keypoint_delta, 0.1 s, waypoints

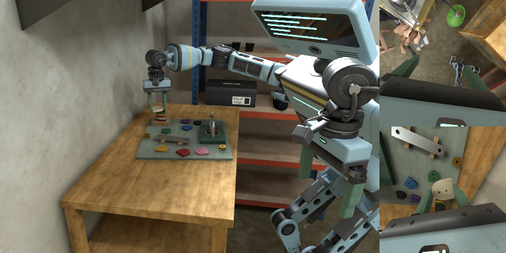R -141 441 1220, -1 100 0, -96 -1 -29, 50. L 252 332 459, 0 100 0, -25 0 97, 110. Base. Camera 575, 0 40 92, 100 0 0

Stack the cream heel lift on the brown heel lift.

R557491491469499531533500468 L500500500 B500500501
